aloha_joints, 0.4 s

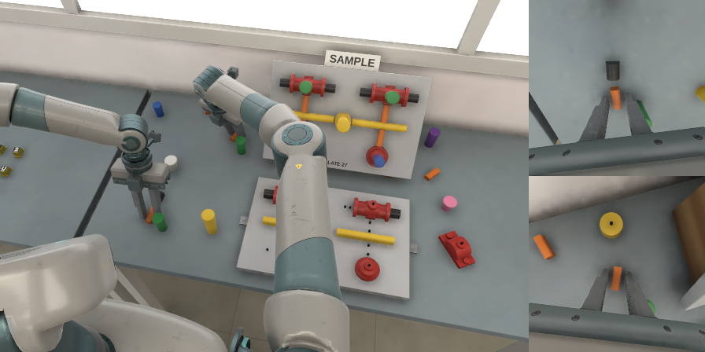R joints 83 -3 -99 49 -105 76 -99, 785 34 16, 24 -11 -97, -42 -91 0, 31. L joints 100 36 -124 113 102 -66 69, 475 197 16, -26 0 -97, 2 -100 0, 31. Torso joints 722. Base. Camera 14 -218 964, 55 12 -83, 18 -98 -2
[1.748, 0.637, -2.166, 1.973, 1.785, -1.146, 1.204, 0.24, 1.456, -0.054, -1.731, 0.862, -1.827, 1.324, -1.725, 0.25, 0.722, 0.000, 0.000, 0.000]

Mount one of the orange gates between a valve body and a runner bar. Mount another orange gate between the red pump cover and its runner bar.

[1.747, 0.637, -2.165, 1.970, 1.788, -1.146, 1.200, 0.00, 1.455, -0.055, -1.732, 0.861, -1.827, 1.325, -1.726, 0.00, 0.722, 0.000, 0.000, 0.000]
